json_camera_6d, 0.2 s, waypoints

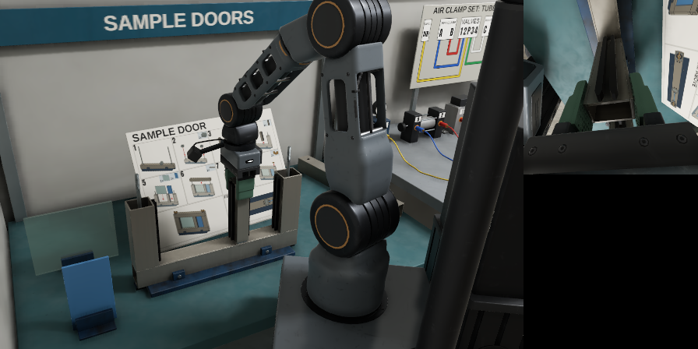R -50 31 1071, -3 90 44, -46 -40 79, 44. Base. Camera 1453, 3 -90 -44
{"arm": {"position": [-0.050, 0.031, 1.071], "rotation": [-0.886, 0.180, -0.427, -0.463, -0.400, 0.791], "gripper": 0.044}, "base": [0.000, 0.000, 0.000]}

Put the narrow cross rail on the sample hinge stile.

{"arm": {"position": [-0.050, 0.035, 1.073], "rotation": [-0.886, 0.179, -0.428, -0.463, -0.401, 0.791], "gripper": 0.028}, "base": [0.000, 0.000, 0.000]}
